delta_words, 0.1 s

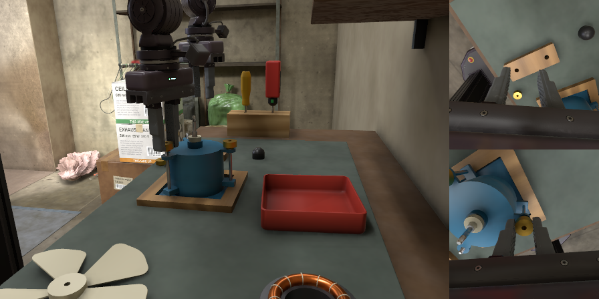R -104 159 587, 0 100 0, -57 0 -82, 22. L -56 117 883, 1 100 0, 73 -1 -68, 36. Base. Camera 1131, -1 29 96, 100 3 0

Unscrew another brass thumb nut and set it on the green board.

R left 5 up 15 near 2 cw 1 close 22 L right 6 down 1 near 26 cw 2 B500500500
